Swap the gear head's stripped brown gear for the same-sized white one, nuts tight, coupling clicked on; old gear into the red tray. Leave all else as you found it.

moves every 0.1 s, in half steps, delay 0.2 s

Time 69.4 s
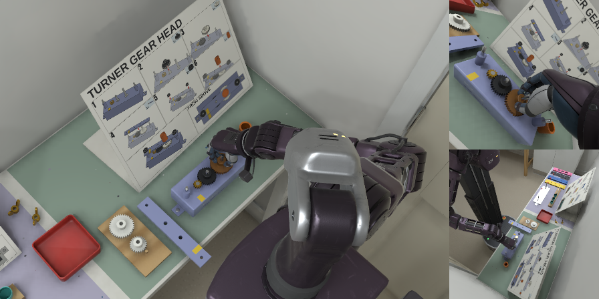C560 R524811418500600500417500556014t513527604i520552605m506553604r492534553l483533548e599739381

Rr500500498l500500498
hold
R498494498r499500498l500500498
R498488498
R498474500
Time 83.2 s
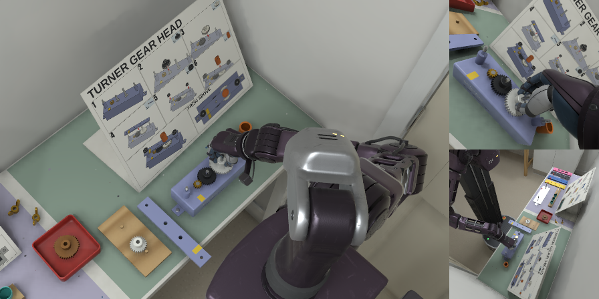C560 R525811418500600503417498556014t512526604i520553605m505554605r491536547l482535543e600740380

R493434490500488500500t501496500i500504500m500503500
R476438465500466500500t501486500i500513501m500512500r500499502l500500501
R456466435498442498500m500512500r500498505l500498504
R443490415498428498500i500509500m500509500r500500504l500499503
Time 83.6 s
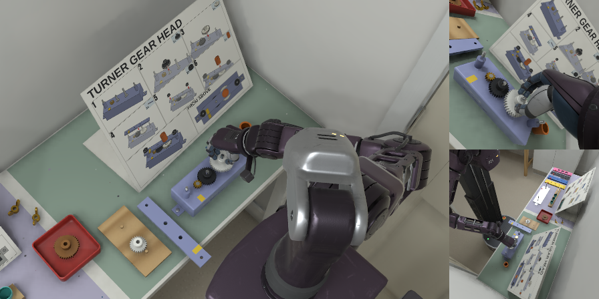C560 R524805418500600503415498553020t512524604i520555604m505556605r491536547l482535543e602736382

R441498411498424498500r500499503l501498504
R438500410498424500500r500500502l501499503
R438500410498424500500l501499503
R440508409498424500500r500500502
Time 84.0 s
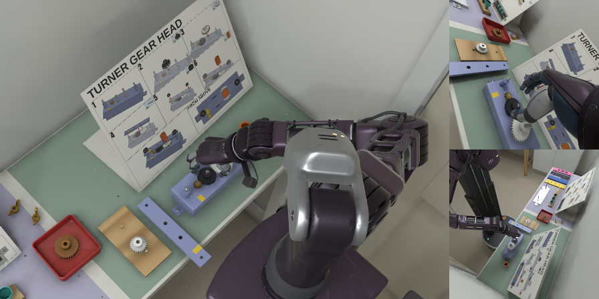C560 R515801404500600503401500515044t513511604i520567605m505568605r492535551l482534546e598731390

R441518411498424498500
R447542423498424498500r500500502l500500501
R456560439498428498500
R472570462498440500500
